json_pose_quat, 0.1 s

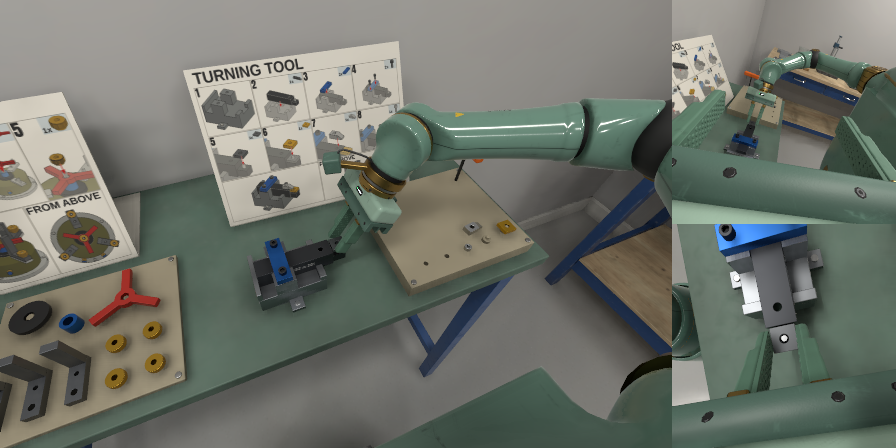R 438 -155 48, -1 50 -87, 100 0 -1, 24. L 394 228 355, 5 -100 -7, -99 -5 12, 110. Base. Head -21 50. Camera 130 -28 484, 60 -23 -76, -36 -93 0
{"right": {"position": [0.438, -0.155, 0.048], "rotation": [0.184, -0.684, -0.682, -0.180], "gripper": 0.024}, "left": {"position": [0.394, 0.228, 0.355], "rotation": [0.500, 0.558, -0.472, 0.465], "gripper": 0.110}, "base": [0.000, 0.000, 0.000], "head": [-0.372, 0.870]}

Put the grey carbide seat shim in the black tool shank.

{"right": {"position": [0.438, -0.155, 0.044], "rotation": [0.184, -0.684, -0.682, -0.181], "gripper": 0.000}}
